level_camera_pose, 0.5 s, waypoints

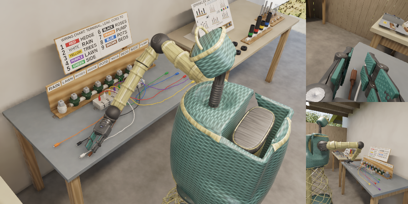R -270 1299 1119, -43 32 -85, -89 1 46, 28. Base. Camera 1355, 3 65 76, 100 -5 0
R432825530457532415411501546028 B500500500

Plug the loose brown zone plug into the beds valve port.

R432826530455531416412500547028
